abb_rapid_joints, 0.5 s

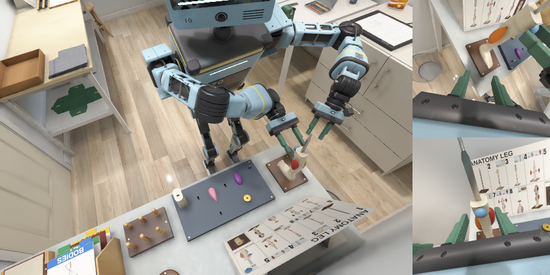R joints 132 -10 -118 104 -146 94 126, 522 92 194, 94 1 -33, 1 -100 0, 55. L joints 99 70 -78 117 -82 50 6, 490 227 143, 26 -59 -76, -62 -71 33, 45. Torso joints 396. Base. Camera 816 -316 907, -56 14 -82, 39 91 -11
T_ROB_R: MoveAbsJ [132.0,-10.3,-117.8,104.4,-146.2,94.3,126.4], vmax, fine, tool0;
T_ROB_R: g_MoveTo 54.9;
T_ROB_L: MoveAbsJ [99.1,69.5,-78.1,117.0,-82.1,50.4,5.7], vmax, fine, tool0;
T_ROB_L: g_MoveTo 44.8;
Set_torso [395.8];
Set_base [0.0,0.0,0.0];

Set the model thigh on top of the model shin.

T_ROB_R: MoveAbsJ [135.7,1.5,-117.5,121.6,-143.3,94.9,129.1], vmax, fine, tool0;
T_ROB_R: g_MoveTo 55.8;
T_ROB_L: MoveAbsJ [107.5,69.0,-80.4,121.3,-87.6,67.6,28.6], vmax, fine, tool0;
Set_torso [394.6];
Set_base [0.0,-0.1,0.0];
